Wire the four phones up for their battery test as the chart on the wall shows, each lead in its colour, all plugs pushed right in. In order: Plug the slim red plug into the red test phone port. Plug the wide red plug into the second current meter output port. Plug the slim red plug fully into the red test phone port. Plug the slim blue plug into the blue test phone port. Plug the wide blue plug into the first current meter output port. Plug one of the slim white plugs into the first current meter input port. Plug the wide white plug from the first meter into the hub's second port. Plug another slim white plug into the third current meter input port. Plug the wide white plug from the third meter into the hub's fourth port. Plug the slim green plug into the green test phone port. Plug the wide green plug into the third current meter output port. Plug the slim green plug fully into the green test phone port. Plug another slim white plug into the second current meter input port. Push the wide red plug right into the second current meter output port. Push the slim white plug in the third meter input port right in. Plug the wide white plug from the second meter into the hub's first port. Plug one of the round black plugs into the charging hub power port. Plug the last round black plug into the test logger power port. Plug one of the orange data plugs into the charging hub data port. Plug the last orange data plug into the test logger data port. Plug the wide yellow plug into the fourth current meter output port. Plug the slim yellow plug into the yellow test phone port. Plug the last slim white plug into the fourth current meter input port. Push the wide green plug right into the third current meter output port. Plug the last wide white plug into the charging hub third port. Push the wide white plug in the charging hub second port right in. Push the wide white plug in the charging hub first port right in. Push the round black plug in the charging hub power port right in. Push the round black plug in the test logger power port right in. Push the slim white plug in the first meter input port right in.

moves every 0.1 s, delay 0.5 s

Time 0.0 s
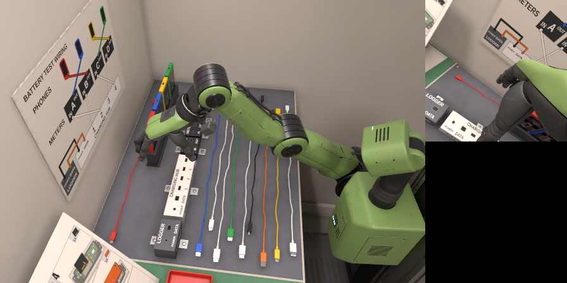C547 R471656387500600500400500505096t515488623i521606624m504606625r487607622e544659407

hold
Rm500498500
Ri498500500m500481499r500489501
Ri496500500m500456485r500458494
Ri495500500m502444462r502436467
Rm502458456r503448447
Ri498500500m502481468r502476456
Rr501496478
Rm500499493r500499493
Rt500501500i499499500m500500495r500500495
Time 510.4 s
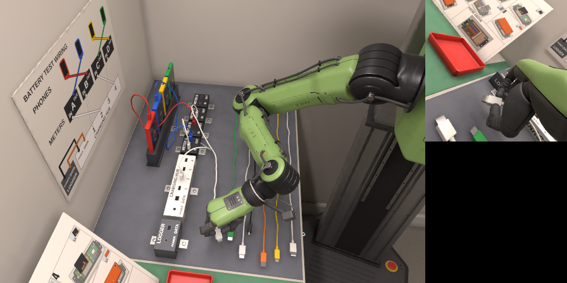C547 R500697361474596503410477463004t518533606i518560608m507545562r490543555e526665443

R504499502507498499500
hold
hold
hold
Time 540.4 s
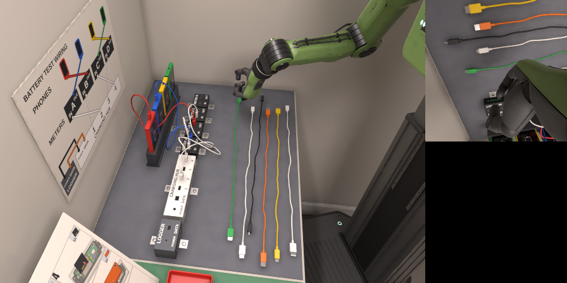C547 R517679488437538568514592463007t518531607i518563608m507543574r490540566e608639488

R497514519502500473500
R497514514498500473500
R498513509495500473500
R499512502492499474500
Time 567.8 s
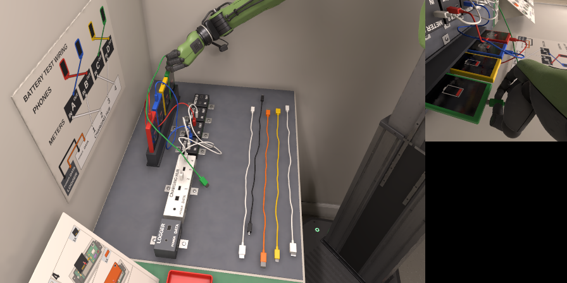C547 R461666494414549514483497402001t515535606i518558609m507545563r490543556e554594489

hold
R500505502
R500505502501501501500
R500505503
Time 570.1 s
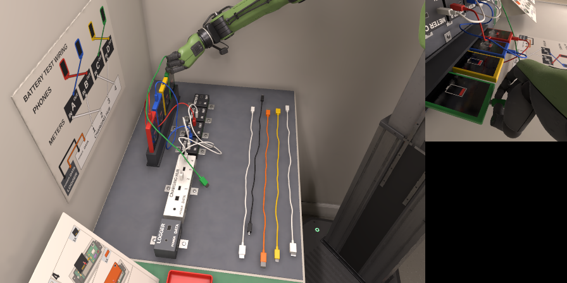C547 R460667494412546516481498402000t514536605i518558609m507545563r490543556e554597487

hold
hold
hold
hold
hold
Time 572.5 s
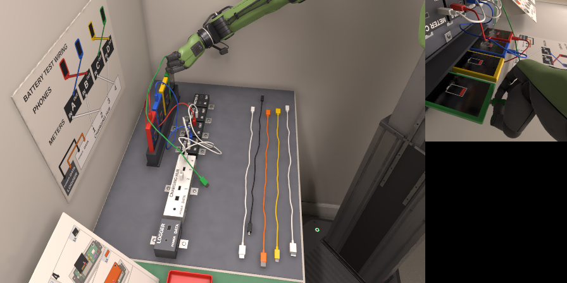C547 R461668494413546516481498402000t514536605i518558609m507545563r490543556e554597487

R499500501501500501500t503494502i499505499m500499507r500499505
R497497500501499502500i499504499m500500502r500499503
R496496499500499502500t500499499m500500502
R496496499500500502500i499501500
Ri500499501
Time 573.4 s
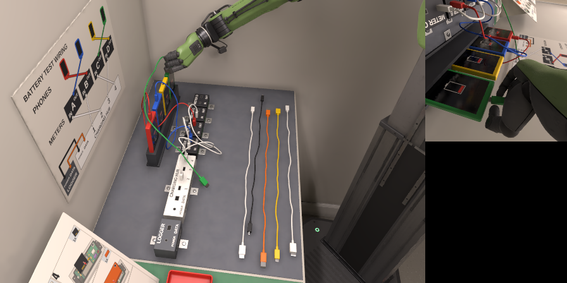C547 R459667495412546515482498402008t518530607i518564607m506544573r490540565e554596488

hold
R500499500
hold
R499499500
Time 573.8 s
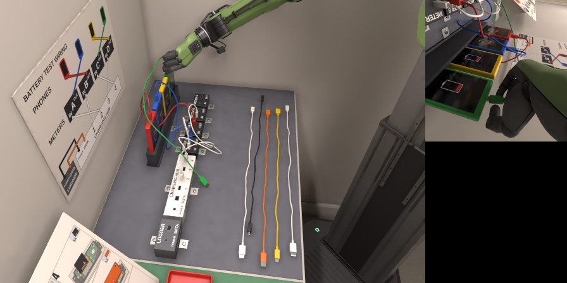C547 R458666494412545516482498402007t518531606i518563608m506544574r490540566e553596487

R499499500500500501500
R499499501
R500499502501500500500
hold
R501500501i500499499
hold
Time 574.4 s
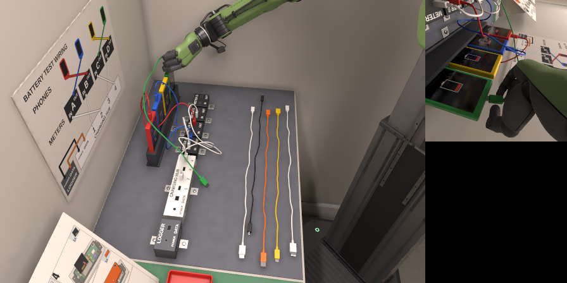C547 R458666494412545516482498402007t518531606i518563608m506544574r490540566e553596487

hold
hold
Rt500504500
Ri500500501
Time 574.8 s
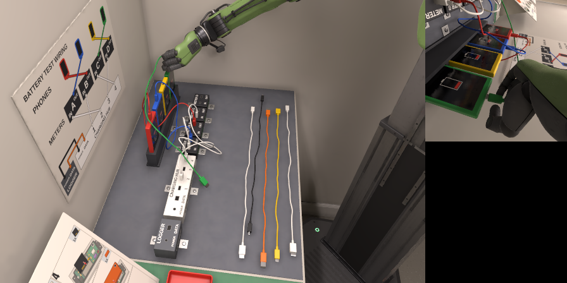C547 R458665495412544516482499402007t518531606i518563608m506544574r490540566e553596487

Rt500504500i500500501
Ri500499500
Ri500500499
Rt500497500i500498499
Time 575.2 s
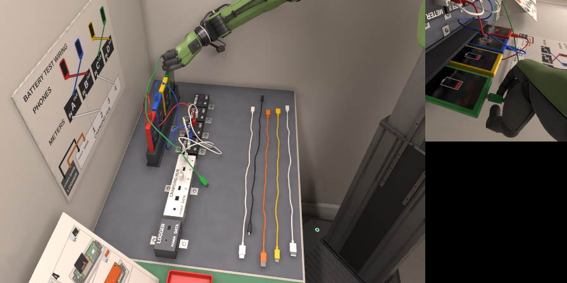C547 R458666495412544516482499402007t518531606i518563608m506544574r490540566e553596487

Rt500502497i501493497m500500499r500500499
Rt501509494i502487494m500500497r500500497
Rt502517490i504482490
Rt502516491i503484490m500500497r500500497
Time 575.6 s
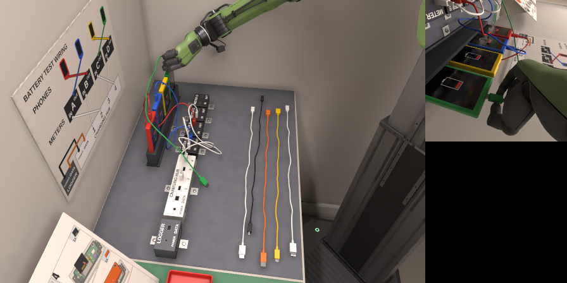C547 R458666495412544516482499402003t518536606i518564608m506544574r490540566e553596487

Rt502517491i503483490m500500497r500500497
Rm500500497
Ri502483490m500500497r500500497
Ri502482489m500500497r500501497
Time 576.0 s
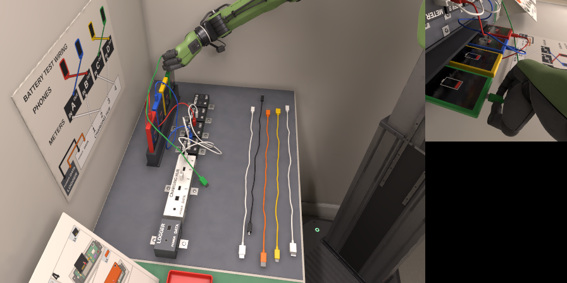C547 R458666495412544516482499402000t518537604i518559606m506543572r490540564e553596487

Rt502516490m500500497
hold
R501501500500500499500m500500497r500501498
hold
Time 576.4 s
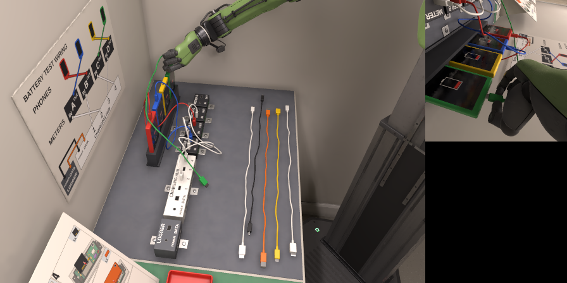C547 R458665495412544516482499402000t518538604i520559607m506544569r490540560e553596487

R502501501500501498500
R502502501m500501499r500501499
R502502502
R501503502
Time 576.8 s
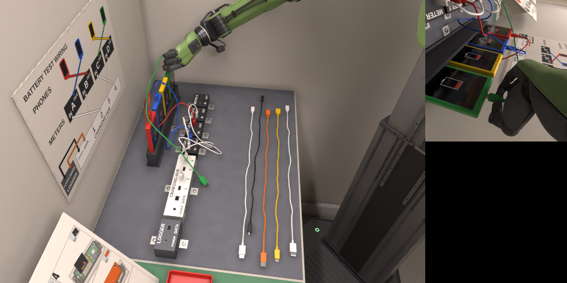C547 R458666495412544516482499402000t517539604i519559607m506544565r490541558e553596487

R501503501500500501500
R501504501
R502504501500500501500
R502505502
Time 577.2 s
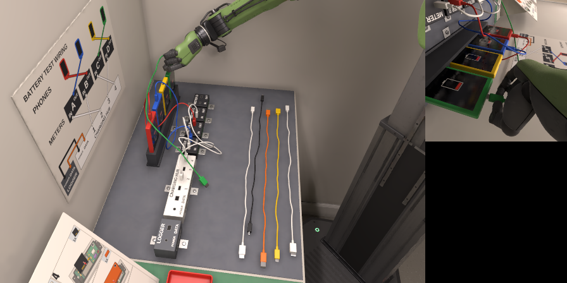C547 R459666495413546516481499402000t517539604i519559607m506544563r490542556e553595488

R502505502
R502505502
R502505503501501500500
R502506503
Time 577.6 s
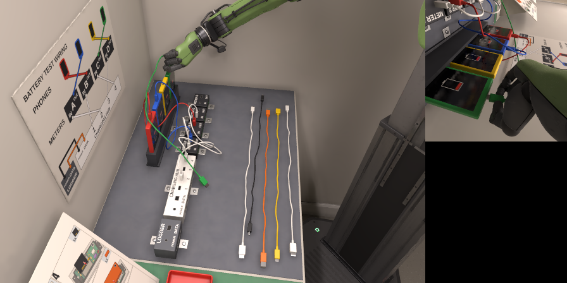C547 R459666495412545516481499402000t516539604i519559607m506545563r490543556e553596487

R502506502500501501500
R502506502
hold
hold
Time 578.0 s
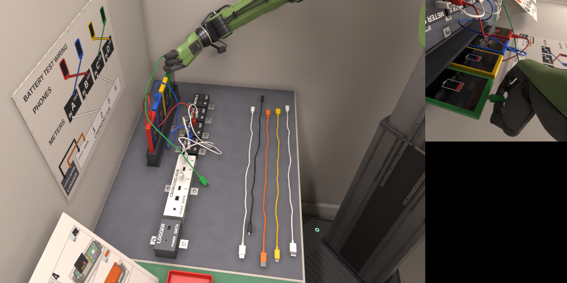C547 R459666495412544516481499402000t515539604i519559607m506545563r490543556e553596487

R502504504500501499500
R502503505500501497500
R502503505501501497500
R501503506501501497500
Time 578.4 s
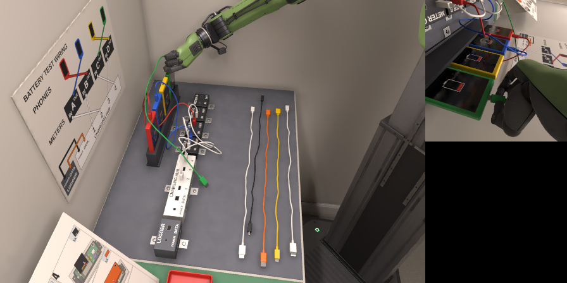C547 R459667495412543517481499402000t514539603i519559607m506545563r490543556e553597486

R502503506500502497500
R503503506500502497500
R502504506
hold
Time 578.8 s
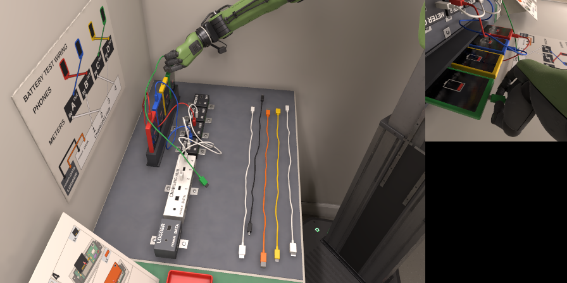C547 R459666495413546517480499402000t515540603i519560607m506545563r490543556e553596487

R502505506501501500500
hold
hold
R502504504500500499500
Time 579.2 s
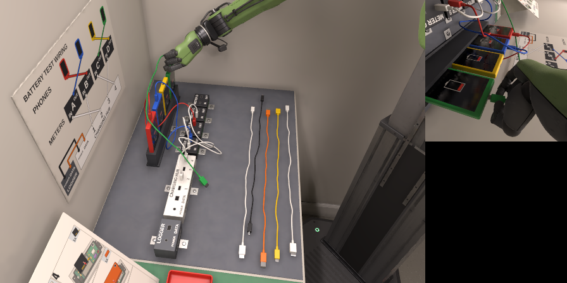C547 R459666496415549518479499402000t515539603i519560607m506545563r490543556e554595489

R501502503499500499500
R501501502498500499500
R501500501498500500500
hold
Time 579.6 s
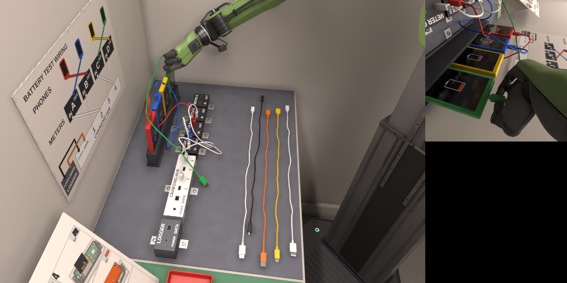C547 R459666496415549519478500402000t515540603i519560607m506545563r490543556e554595488

hold
hold
Rt504514492i503482490
Rt504510495i502486493m500501499r500501500
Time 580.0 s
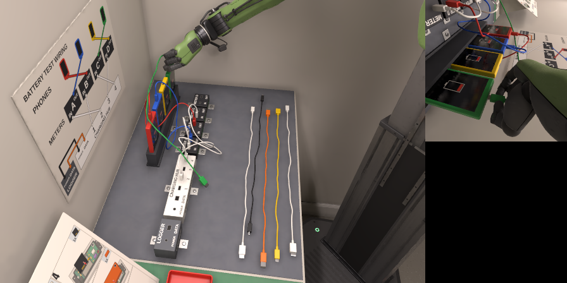C547 R459666496415550518478497402000t515539604i519560607m506545563r490543556e554595489

Rt503506497i501490495
Rt503505498i501491496
Rt502503499i500493497
Rt502503499i501494498
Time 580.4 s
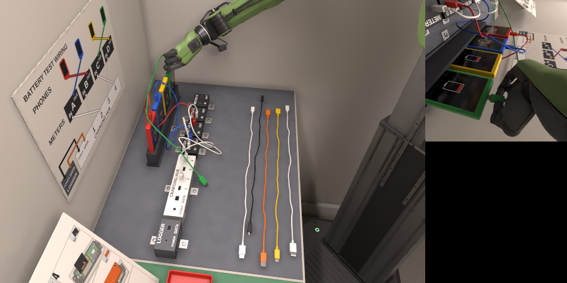C547 R459666496415550517479497402000t515539604i519560607m506545563r490543556e554595489

Rt502502499i501495498m500500501
Rt502502499
R500500500500500500500t502502500i501496499m500499502r500499501
Ri501496498r500499502
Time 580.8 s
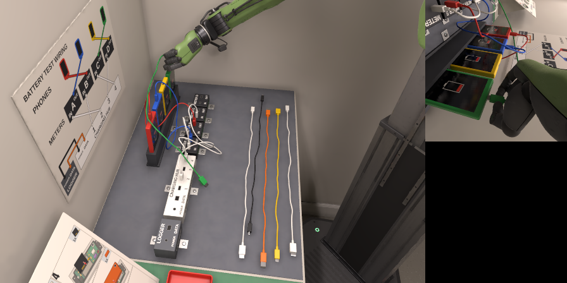C547 R459666496415550517479497402000t516538605i518559607m506545562r490544555e554595489

Rm500499502
hold
hold
R500501501t501502500i500497499m500500502r500499502
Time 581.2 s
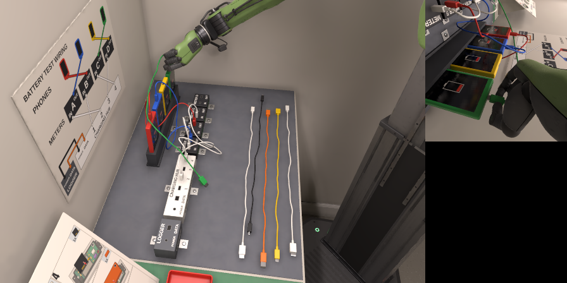C547 R459666496415550517479497402001t516537605i518560608m506545563r490544555e554595489

Rt501499500i499499499m500499505r500499505
Rt501497501i499501500m500500506r500499505
R500500502i500501500m500501505r500499506
R500499502t501497500i500501500m500501504r500499505
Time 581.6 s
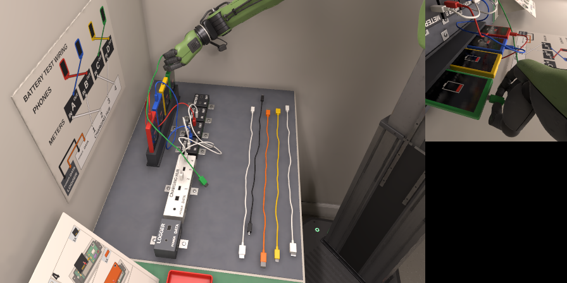C547 R459666495415550517479497402001t516536606i519559608m506544565r490543557e554594489

R499498501500500499500t500499500r500499503
hold
R500499500m500500501
Ri500498499m500499501
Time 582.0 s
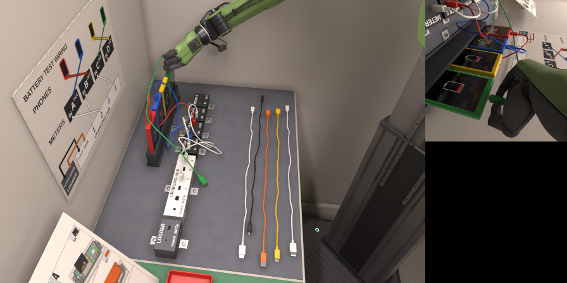C547 R459666496415550517479497402003t517534606i518561608m506544570r490541562e554595489

hold
Rt500502500i500499499
Rt500504500m500500501
hold
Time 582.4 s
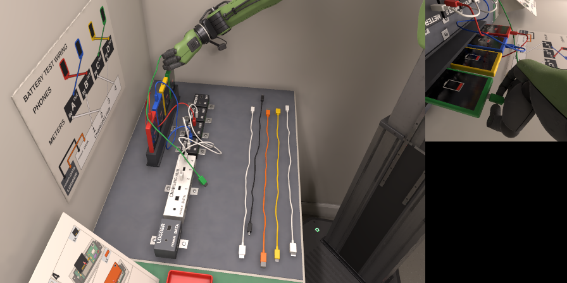C547 R459666496416551518478497402006t517533607i518563608m506544573r490540566e553594489

hold
hold
Rt500501500
Rt500498499i500498499
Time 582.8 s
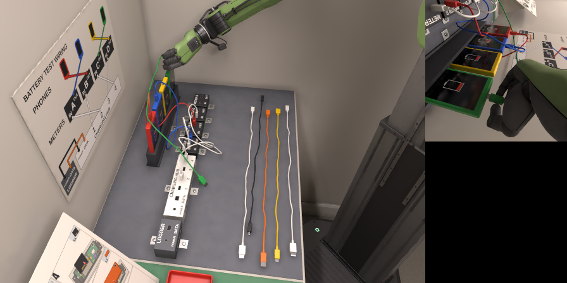C547 R459666496415551517478497402004t517534607i518562608m506543574r490540566e554594489

Rt501507495i502490495m500500498r500500498
Rt502514490i503483491m500500497r500500497
Rt503518489i504482489m500500497
Ri502483490m500500497r500500497
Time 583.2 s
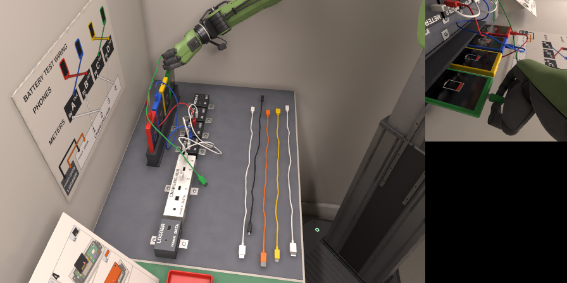C547 R459666496415551517478497402001t517537607i518563608m506543574r490540566e554594489

Rm500500497r500500497
Rm500500497
Ri503483490m500500497r500500497
hold
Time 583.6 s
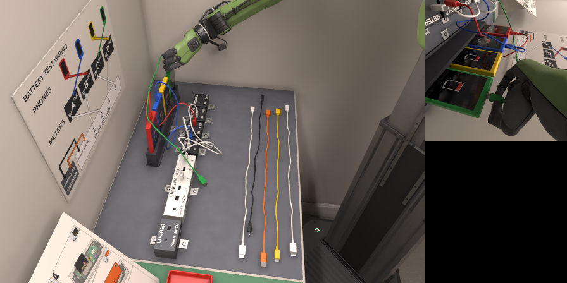C547 R459666496415550517478497402000t518538605i522559607m506543572r490540564e553594489

Rt502517490i503482489m500500497r500501497
hold
R501500500501500501500i503482489m500500497r500501498
R501500500502499501500
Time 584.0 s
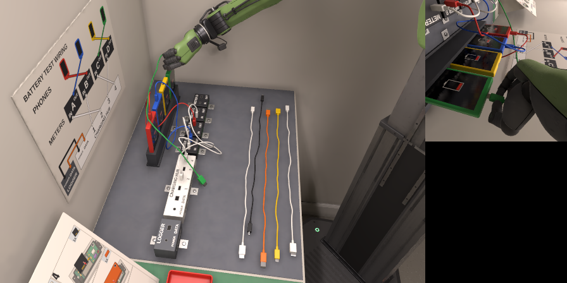C547 R459666496415551517478497402000t518539604i519559607m506543568r490540561e553594489

R501500500502498501500
R501501500502498501500m500501499r500501499
R501501500503498502500
R501501500503499502500
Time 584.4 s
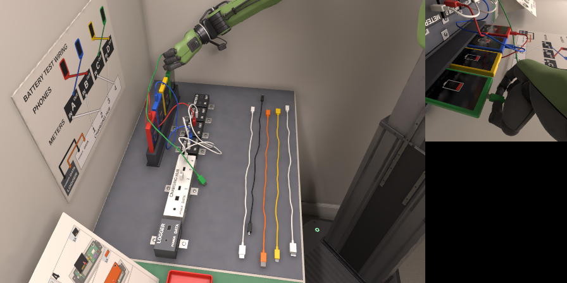C547 R459666496415550517478497402000t517539604i520560607m506544565r490541557e553594489

R501502500502500502500
R501503501501500502500
R501503501
R502504501
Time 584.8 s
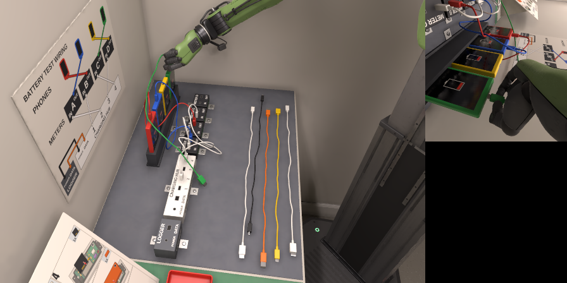C547 R459666496414548517481500402000t517539604i518560607m506544563r490542556e554594489

R501505502
R501505502500501501500
R501505502
R502505502
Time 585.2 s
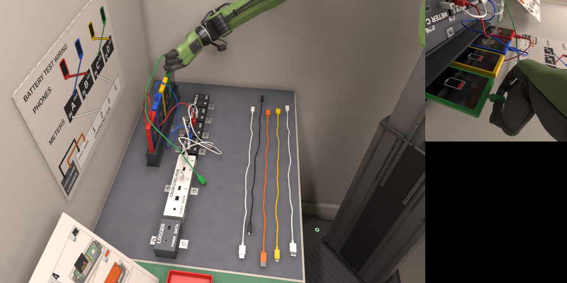C547 R459666496412545518481502402000t516539604i518560607m506544563r490542556e554595488

R502506503
R502507503
hold
R501506503500501500500
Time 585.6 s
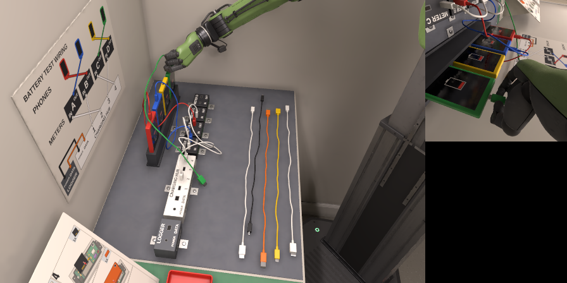C547 R459666496412544518481502402000t515539604i518560607m506544563r490542556e553596488

hold
hold
R502505503500500500500
R503506502
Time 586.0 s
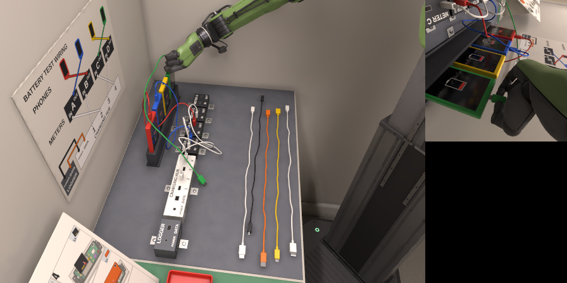C547 R459667495412544518481502402000t514540604i518560607m506544563r490542556e554596487

R503506502499500500500
R503507502
R502507502500501501500
R501507503500501502500
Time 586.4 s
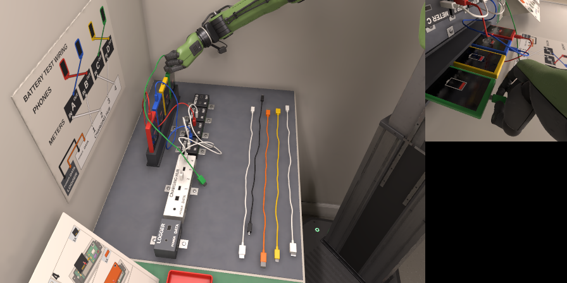C547 R459667495412544518481501402000t514540604i518560607m506544563r490542556e553597487

R502507503
R503507503
hold
R501508504500502500500
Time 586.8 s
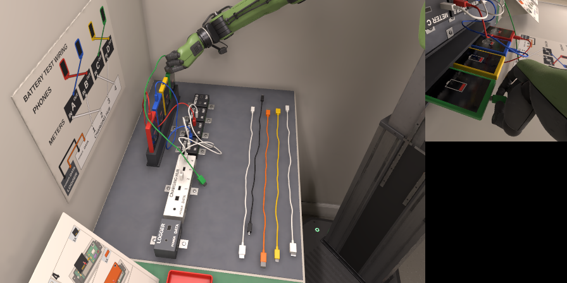C547 R460667495411543517481500402000t513540603i518560607m506544563r490542556e553597487

R502508504
hold
hold
hold
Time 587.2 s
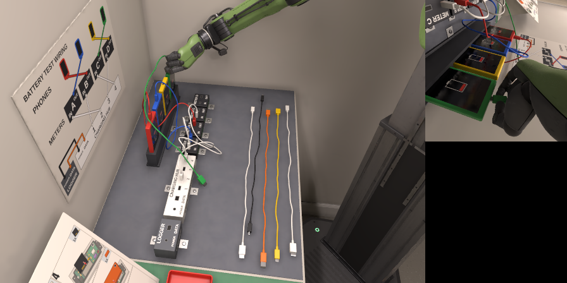C547 R460667495411542517481500402000t513540603i518560607m506544563r490542556e553598486

R501505502500500499500t507513493i503483490
R499502501500500498500t506505498i502490495m500499505r500499504
R497500501500500497500t504495502i500499499m500499509r500498508
R497499500500500497500t504492503i499502500m500500508r500499507
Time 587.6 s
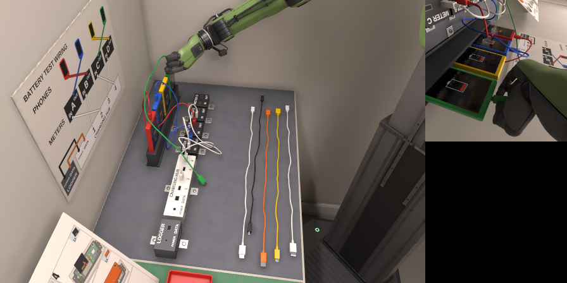C547 R460668495411541518480500402000t512540603i518560607m506544563r490543556e553599485

R498495499499500496500t505492503i499503500m500500506r500499507
R498490497498500494500t504494502i499502501m500500502
R498487495498499493500t501498501i499501501m500500502
R499488495499499494500
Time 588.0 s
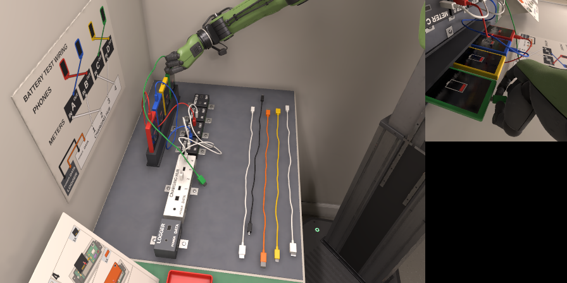C547 R459667495411543517481500402000t513539603i519560607m506544566r490542558e553598486

R499493497500500496500t499501500
R500497499500500498500m500500501
hold
hold
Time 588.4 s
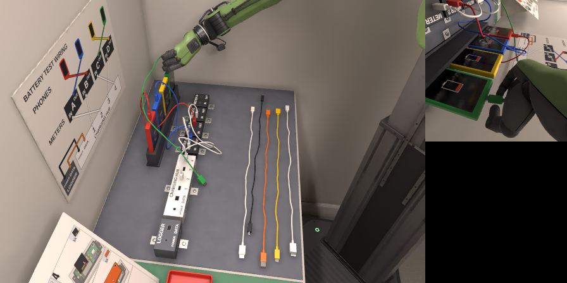C547 R458665495415550517481500402007t519531607i518563608m506543573r490540566e554594489

hold
hold
hold
hold
